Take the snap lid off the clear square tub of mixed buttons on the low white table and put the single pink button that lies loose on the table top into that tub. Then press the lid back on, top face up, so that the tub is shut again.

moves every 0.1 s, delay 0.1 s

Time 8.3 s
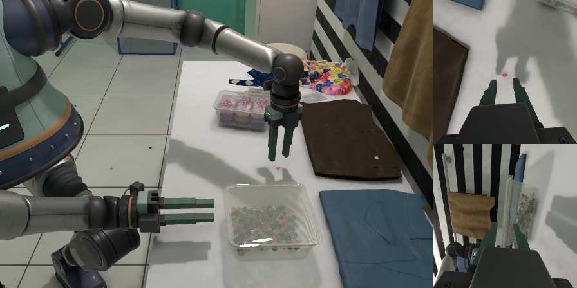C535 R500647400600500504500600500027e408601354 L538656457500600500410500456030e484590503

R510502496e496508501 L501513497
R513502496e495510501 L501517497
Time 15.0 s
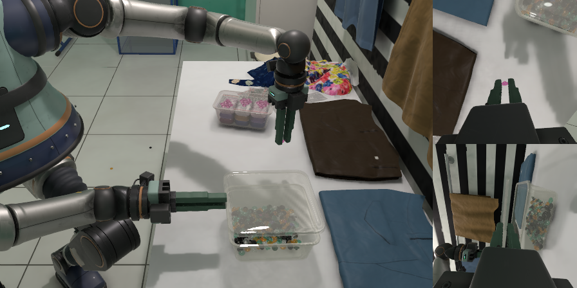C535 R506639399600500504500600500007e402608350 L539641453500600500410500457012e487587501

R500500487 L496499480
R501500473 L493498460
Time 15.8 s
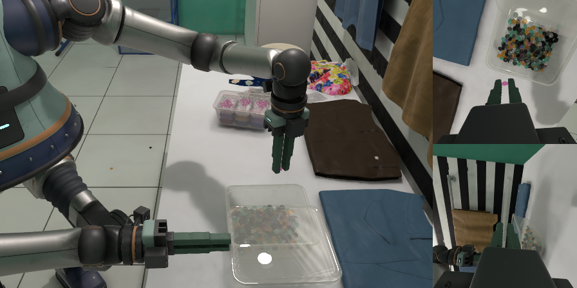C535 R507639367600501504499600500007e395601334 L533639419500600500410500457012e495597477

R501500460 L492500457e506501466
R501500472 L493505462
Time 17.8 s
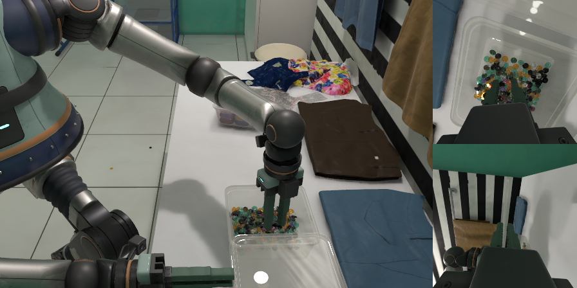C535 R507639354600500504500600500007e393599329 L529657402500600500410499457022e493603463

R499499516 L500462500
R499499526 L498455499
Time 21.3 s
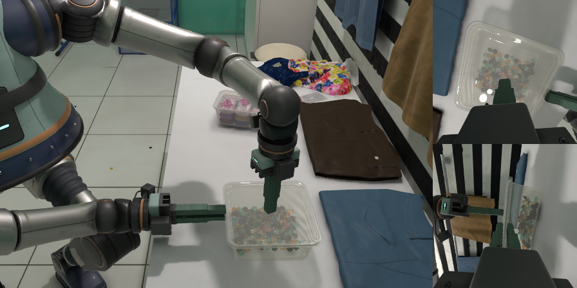C535 R505647399600499504501600501007e400612354 L526646401500600500410500457000e498594466

hold
hold
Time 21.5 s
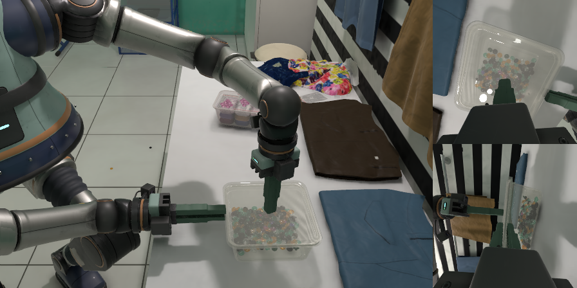C535 R505647399600499504501600501007e400612354 L526646401500600500410500457000e498594466

L500503500
R500500500499500501500 L500498500
L500497500
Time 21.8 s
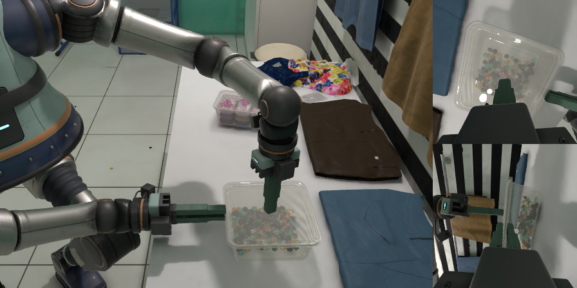C535 R505647399600499504501600500007e400612354 L526646401499600500410499457000e498594465

R500500501500500501500 L500497500
R500500501
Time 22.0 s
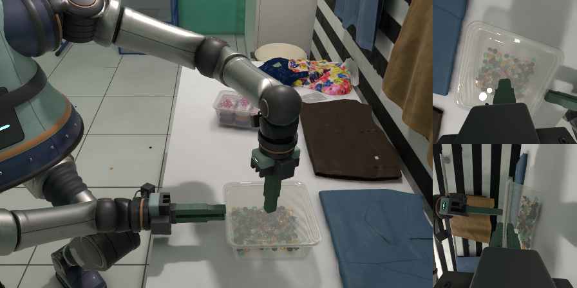C535 R505647399600500504500600500007e400612354 L526646401499600500410499457000e498593466

R500501501 L500500500
hold
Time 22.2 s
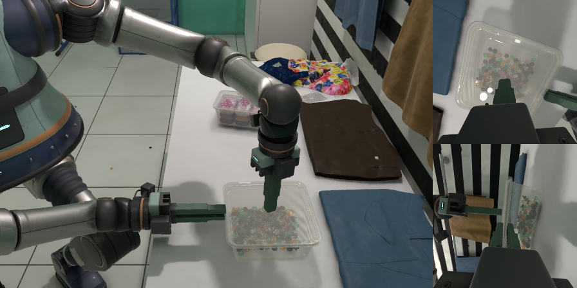C535 R505647399600501503499600500007e400612354 L526645401499600500410499457000e498593466

hold
R500500500500500500511 L500504500
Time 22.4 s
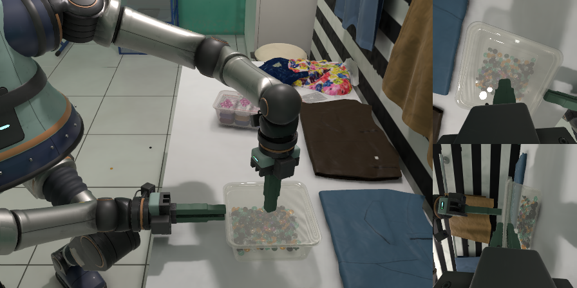C535 R505647399600500503500600500007e400612354 L526646401500600500410499457000e498593466

R499500500 L500507500
R496500500 L500507500
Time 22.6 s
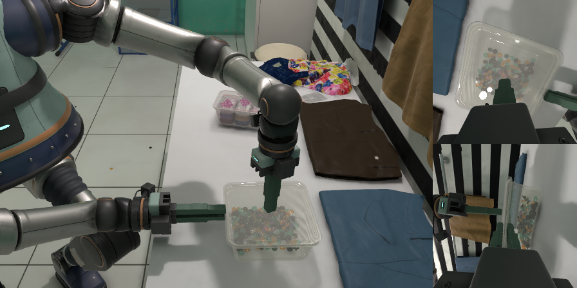C535 R505647399600500503500600500011e400612354 L526647401499600500410499457000e498594466

R494501500 L500507500
R492501500 L500511500
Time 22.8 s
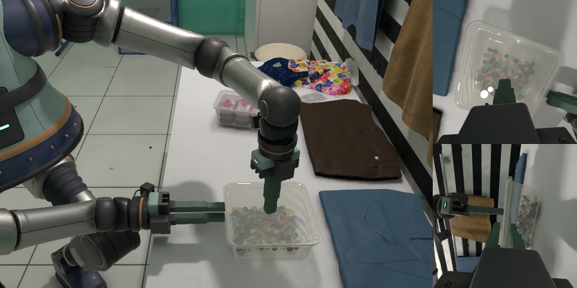C535 R504647399600500503500600500018e400612353 L526647401500600500410499457000e498594466

R491500500 L500515500
R494501499 L499518501
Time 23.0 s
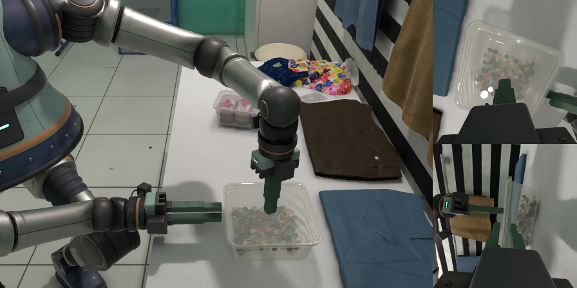C535 R502647399600500503500600500018e399613352 L526647401500600499410500457000e498594466

R497501499 L500520501
L500523501501500500500
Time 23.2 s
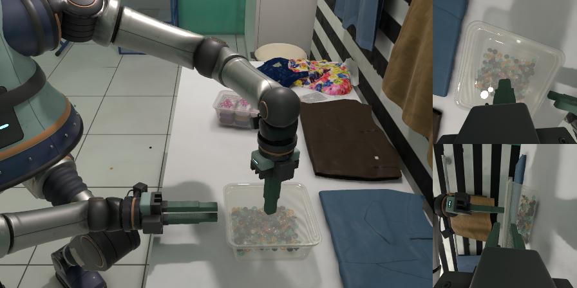C535 R501647399600500503500600500018e398613352 L526647401500600499410500457000e498594466

L499524501
hold
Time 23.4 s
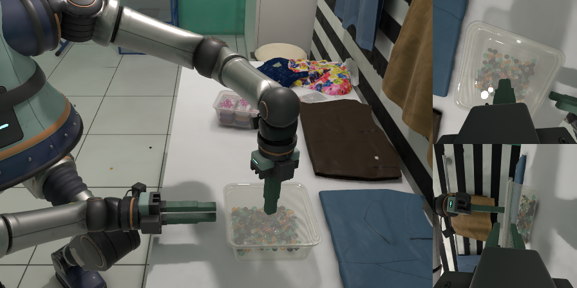C535 R500647399600500503500600500018e398613351 L526647400500600499410500457000e498594466

L499525501
hold
hold
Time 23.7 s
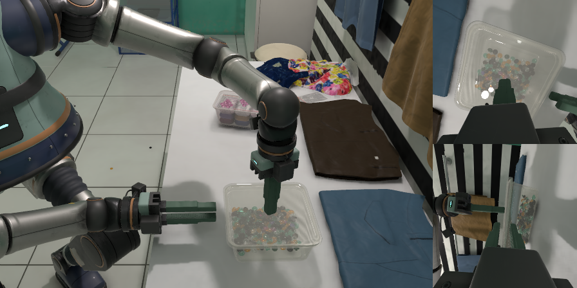C535 R501647399600500503500600500018e398613351 L526647400501600499410500457000e498594466

hold
R502502500
R502503500
R502503500
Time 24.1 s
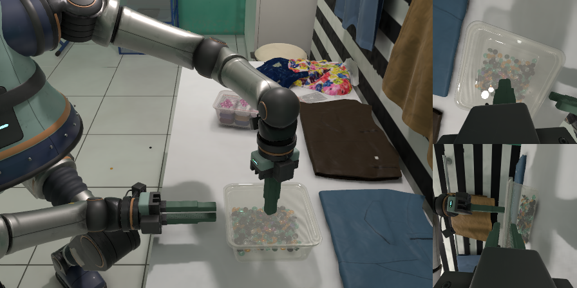C535 R501647399600500503500600500018e398613352 L526647400501600499410500457000e498594465

R502503500
hold
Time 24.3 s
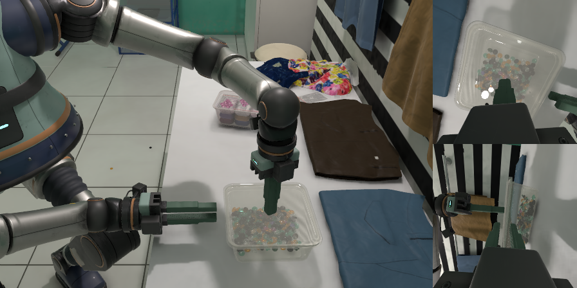C535 R501647399600500503500600500018e399613352 L526647400501600499410500457000e498594465

hold
L499514501
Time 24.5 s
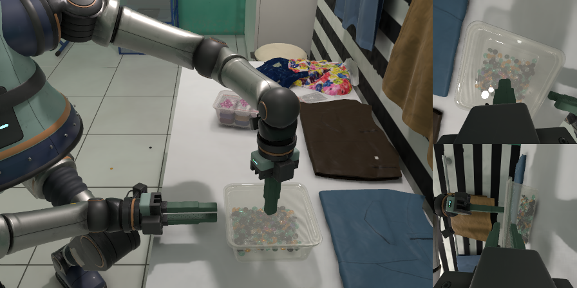C535 R501647399600500503500600500018e399613352 L526647400501600499410500457000e498594465

L499503501
L499487501
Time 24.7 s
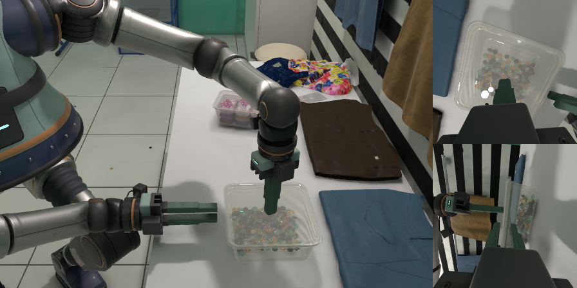C535 R501648399600500503500600500018e399613352 L526647400500600500410500457000e498594465

L499472501
L500475500
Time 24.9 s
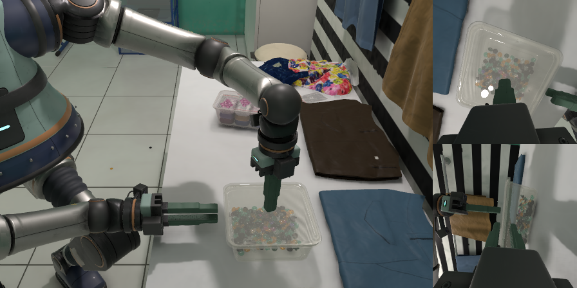C535 R501648399600500503500600500018e399613352 L526641401500600500410500457000e499592465

hold
hold
